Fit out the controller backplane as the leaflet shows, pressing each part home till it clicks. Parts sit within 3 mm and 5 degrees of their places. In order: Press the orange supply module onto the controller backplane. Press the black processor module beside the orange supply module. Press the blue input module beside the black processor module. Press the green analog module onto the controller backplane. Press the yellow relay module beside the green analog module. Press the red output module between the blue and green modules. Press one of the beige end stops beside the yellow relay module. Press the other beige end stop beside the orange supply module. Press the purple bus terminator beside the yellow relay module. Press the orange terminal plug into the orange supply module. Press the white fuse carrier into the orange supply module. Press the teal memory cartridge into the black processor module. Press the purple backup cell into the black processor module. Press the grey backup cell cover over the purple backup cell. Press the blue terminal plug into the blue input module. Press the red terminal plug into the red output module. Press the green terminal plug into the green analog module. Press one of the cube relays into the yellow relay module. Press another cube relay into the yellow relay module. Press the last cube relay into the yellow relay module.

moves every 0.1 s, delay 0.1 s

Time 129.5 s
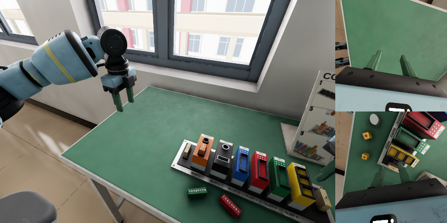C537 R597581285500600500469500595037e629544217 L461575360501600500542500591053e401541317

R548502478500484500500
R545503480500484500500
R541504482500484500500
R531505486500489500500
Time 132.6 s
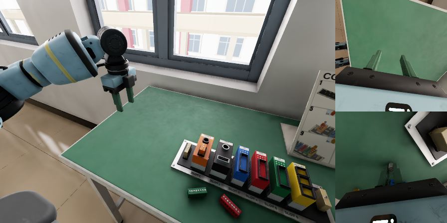C537 R624604274500600500443500582013e633552197 L461575360500600500542500591053e401541317

R498461501
R495453504
R485453510500498500500
R475460515499496500500
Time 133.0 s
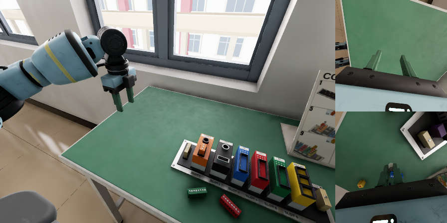C537 R623588275500600501443500582013e633547199 L461575360500600500542500591053e401541317

R464474521499494500500
R457487525500493500500e491493534
R454495527500492500500e488493537
R453499527500492501500e486488536
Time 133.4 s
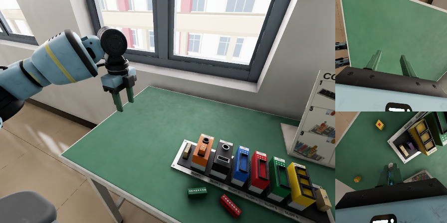C537 R609576283501600500437501578013e631543212 L461575360500600500542500591053e401541317

R453500527500493501500e484487535
R454500526501493500500
R453500526500492500500
R453499527500492501500
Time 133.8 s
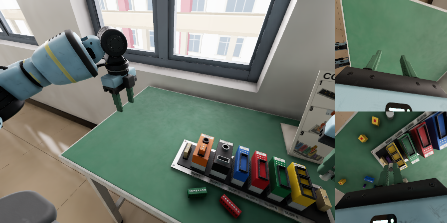C537 R588576295501600500428501570013e623539229 L461575360500600500542500591053e401541317

R453500527501493501500
R454500527501493500500
R454500527500492500500
R453500527500492500500
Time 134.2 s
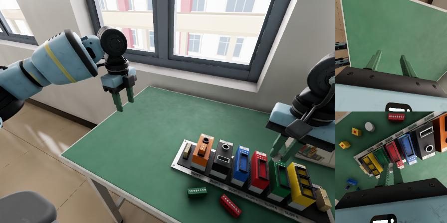C537 R567575307500600500421500561013e611538245 L461575360500600500542500591053e401541317

R453500527501492500500
R454499527501493500500
R455499526501493500500
R457500525501493500500
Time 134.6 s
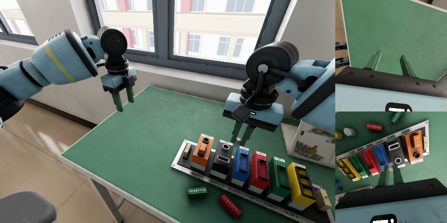C537 R547575319500600499414501551013e593537259 L461575360500600500542500591053e401541317

R467504519501494500500
R479508512501496500500
R491509506
R497507502
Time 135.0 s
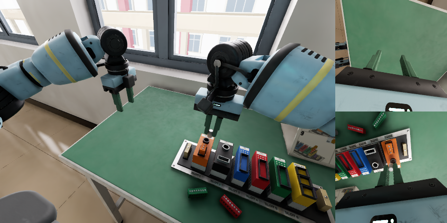C537 R532577327501600500410501543013e578537266 L461575360500600500542500591053e401541317

hold
hold
hold
R501500500
hold
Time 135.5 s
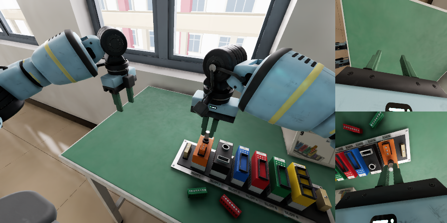C537 R531579328500600500410500543013e577537267 L461575360500600500542500591053e401541317

hold
hold
R500501500
R500503499
R500504499
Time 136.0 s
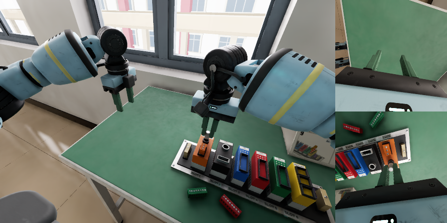C537 R531579328500600500410500543013e577538267 L461575360500600500542500591053e401541317

R501504500
R501505500
R500506500
R500505500
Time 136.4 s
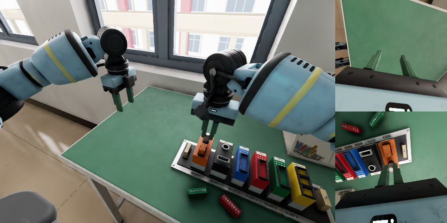C537 R531581328500600500410500543013e578539267 L461575360500600500542500591053e401541317

R501506500
R501507500
R501509500
R501510500
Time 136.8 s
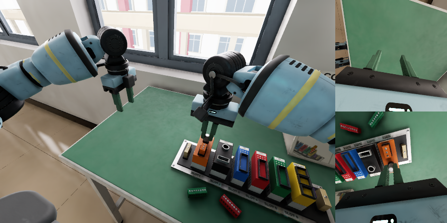C537 R531582328500600501410500543013e578539267 L461575360501600500542500591053e401541317

R501511500
R501510500
R501511500
R501512500
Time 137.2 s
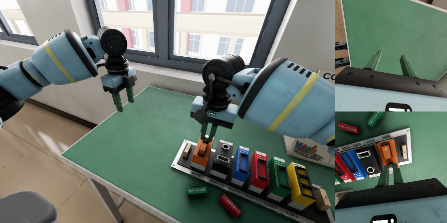C537 R531583328500600501410500543013e578540267 L461575360501600500542500591053e401541317

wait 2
R501507500
R501502500499500499511
R501501500
hold
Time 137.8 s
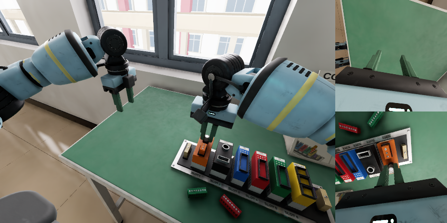C537 R531584328501600500410501543023e578540267 L461575360500600500542500591053e401541317

hold
R500498500
R501490500
R504482499500500501507
R517485496500501501500
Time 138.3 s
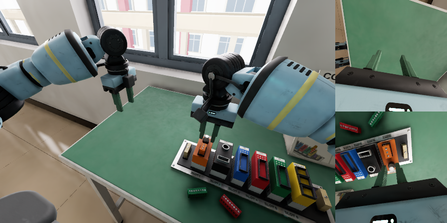C537 R532582328501600500410501543024e578539267 L461575360500600500542500591053e401541317

R531493492
R542499489500502500500e535497484
R549501488500503500500
R551501487
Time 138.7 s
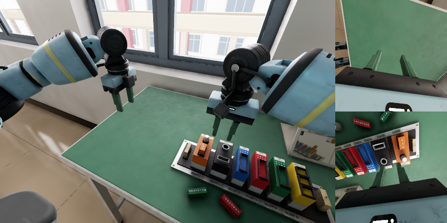C537 R544578324500600500411500545031e588537262 L461575360501600500542500591053e401541317

R552503486499502500500
R552502487499503500500
R551502487
R551502487500502500500
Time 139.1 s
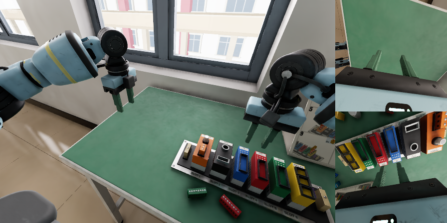C537 R567579319500600500412500548031e604539252 L461576360500600500542500591053e401541317

R552502487500503499500
R552502487500503499500
R552502487499503500500
R552502487
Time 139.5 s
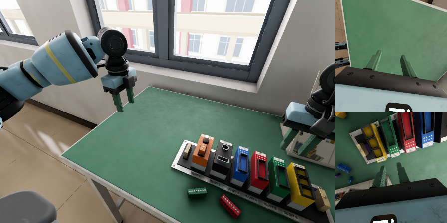C537 R592580312500600500415500552031e617540239 L461576360501600500542500591053e401541317

R551502487500502500500
R551502487500503499500
R552502487500503499500
R552502487500502500500
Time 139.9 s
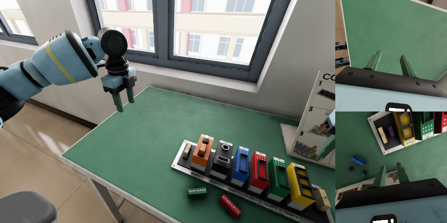C537 R612581307500600500416500555031e622541232 L461576360501600500542500591053e401541317

R552502487500502500500
R551502487500503499500
R547503488500503499500
R538505490
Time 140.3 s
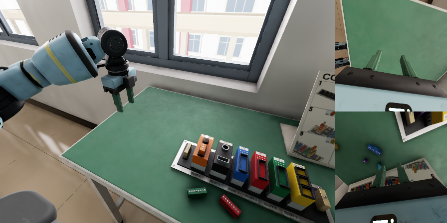C537 R635582301500600500418500558031e625541226 L461576360500600500542500591053e401541317

R526507493500501500500
R514507497
R505505499
R501503500500500499500
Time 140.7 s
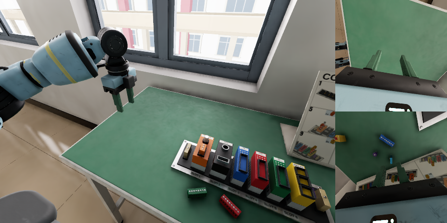C537 R647584298499600500420499559031e625542225 L461576360500600500542500591053e401541317

hold
hold
hold
hold
R501504501500503500500
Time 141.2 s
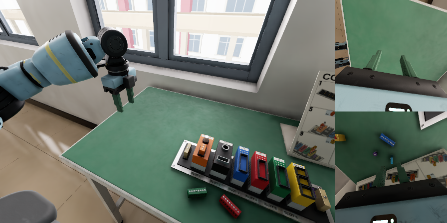C537 R648585298500600500420500560031e626542225 L461576360500600500542500591053e401541317

R501510502500507500500
R502516502500512500500
R502520503500514500500
R501525502500510500500
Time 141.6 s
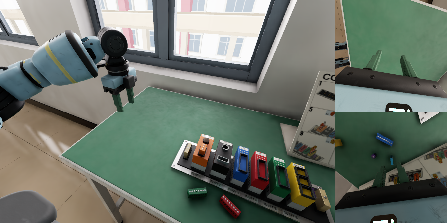C537 R648590299500600500428500570031e625544225 L461576360500600500542500591053e401541317

R501528502500504500500
R501526500
R500520500
R500513500
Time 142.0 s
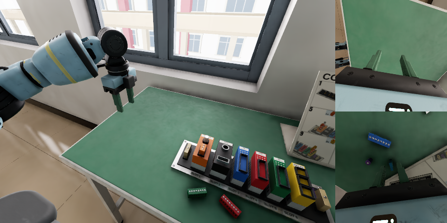C537 R649602299500600499433500574031e625550226 L461576360500600500542500591053e401541317

R500507500
R500504500
hold
hold
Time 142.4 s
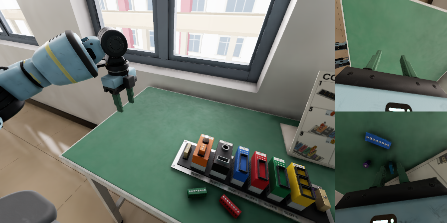C537 R649604299500600500433500574031e625551226 L461576360500600500542500591053e401541317

hold
R500499500500501500470
hold
hold
hold
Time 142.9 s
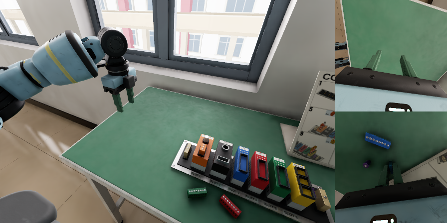C537 R649604299500600500433500575008e625551226 L461576360500600500542500591053e401541317

hold
hold
R500494500
R500482500
R497468501
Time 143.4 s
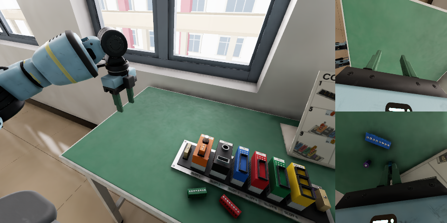C537 R649603299500600500433500575007e625551226 L461576360500600500542500591053e401541317

R492457501e501478500
R483456502500503500500
R472463503500509500500
R461475505500513500500
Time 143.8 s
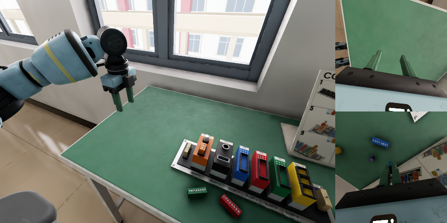C537 R645585299500600500435500576007e625541225 L461575360500600500542500591053e401541317

R452487505500516501500
R448493505500517501500
R446496505499517501500
R445498506499517501500
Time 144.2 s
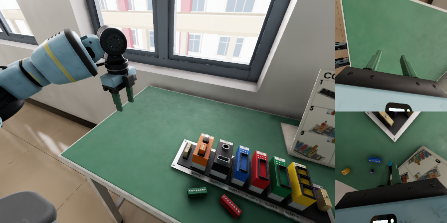C537 R625578301500600500454500589007e625539226 L461575360500600500542500591053e401541317

R446498506500517500500
R446498505500517500500
R446497505500517501500
R445497505500517501500e486494520
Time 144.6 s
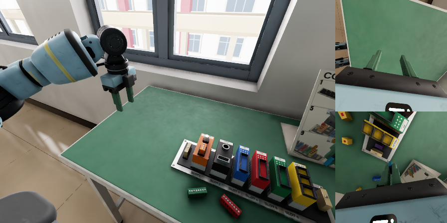C537 R601577304501600500478500598007e622539231 L461575360500600500542500591053e401541317

R445497506500517500500
R446497506500517500500
R446499505499517501500
R446497505500517501500
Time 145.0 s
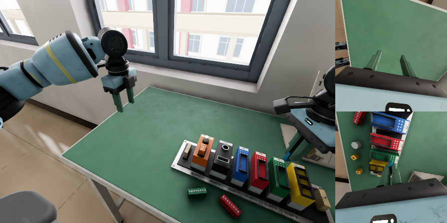C537 R577577307501600500504500600007e615538241 L461576360500600500542500591053e401541317

R447497505500517500500
R449498505500518500500
R453499505500518500500
R462502504500514500500
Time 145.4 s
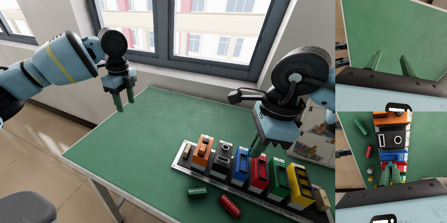C537 R554576309500600500530500595007e603537252 L461576360500600500542500591053e401541317

R472504503500508500500
R483506502
R492506501
R497505500500500501500
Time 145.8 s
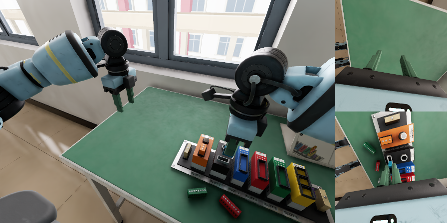C537 R540578311501600500543500590007e595537258 L461576360500600500542500591053e401541317

hold
hold
hold
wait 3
R500502500501500499500e500497500
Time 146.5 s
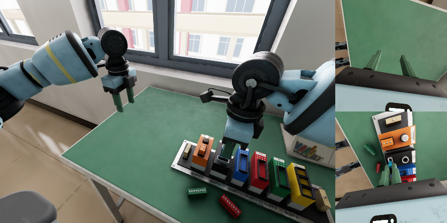C537 R540578311500600500543500590007e595538258 L461576360500600500542500591053e401541317

R499503500e501497499
R499503499
R500504499500501500500
R500505500
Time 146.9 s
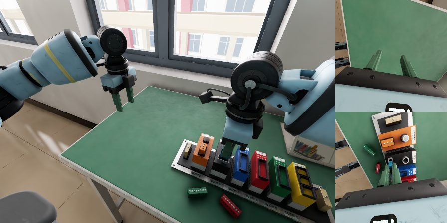C537 R540579310501600501543499590007e595536258 L461575360501600500542500591053e401541317

R500505500
R500505500
R500505500
R500506500
